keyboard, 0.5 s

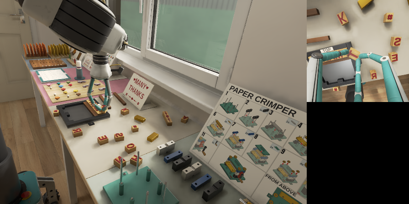R -187 422 758, 0 100 0, -13 0 -99, 24, tips 0 -37 199, 8 5 199, -7 5 200. Base. Camera 495, 4 44 90, 100 -9 0

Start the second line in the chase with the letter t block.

> a60 f7 w5 e36 x15
